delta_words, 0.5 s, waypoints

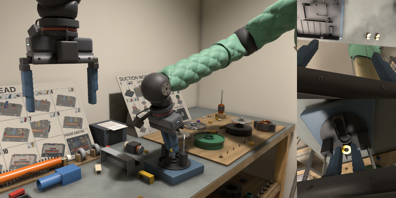R 79 300 775, 27 94 21, -62 1 79, 19. L -164 98 488, 0 100 0, 79 0 62, 110. Base. Camera 1204, 0 18 98, 100 -1 0

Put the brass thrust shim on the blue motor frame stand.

R right 1 down 18 near 1 tipaway 0 close 19 L right 0 B500500500
